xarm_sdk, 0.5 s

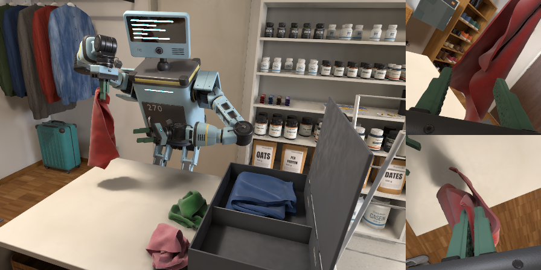R 548 -49 1221, 21 2 -98, 97 -7 21, 4. L 468 51 1036, 73 -68 6, -65 -67 36, 53. Base. Camera 1453 667 1467, -90 -28 -35, -31 95 4
right.set_servo_cartesian([547.7, -48.8, 1220.7, 167.9, -2.1, 86.1])
right.set_gripper_position(35)
left.set_servo_cartesian([468.3, 50.7, 1035.9, 80.0, -68.4, 56.4])
left.set_gripper_position(409)
base.move(0.0, 0.0, 0.0)

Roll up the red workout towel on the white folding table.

right.set_servo_cartesian([547.9, -49.0, 1220.6, 167.9, -2.1, 86.3])
right.set_gripper_position(5)
left.set_servo_cartesian([467.5, 22.4, 1032.2, 44.3, -78.1, 95.1])
left.set_gripper_position(386)
base.move(0.0, -0.1, 0.0)
